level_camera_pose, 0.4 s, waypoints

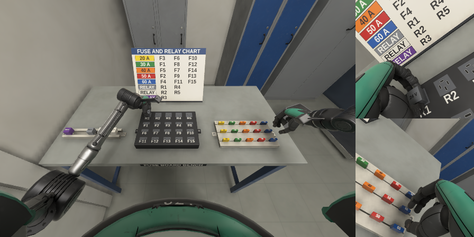R 443 446 316, -1 100 1, 0 -1 100, 19, tips 15 30 124, 24 64 126, 6 63 125, -10 40 66, -21 39 59. L -162 497 453, 2 100 1, 2 1 -100, 21, tips 14 -27 124, 23 -64 125, 5 -64 125, -10 -43 56, -22 -42 51. Base. Head 0 49. Camera 554, 0 77 64, 100 0 0
R611611329499600501500499600019t500500500i500500500m500500500r500500500l500500500 L460624363502600501502501400021t500500500i500500500m500500500r500500500l500500500 B500500500 E500500

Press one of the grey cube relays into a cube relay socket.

Ri500499499r500500501l500499500 L460623363501600500502500400007t505461482i498519493m500518492
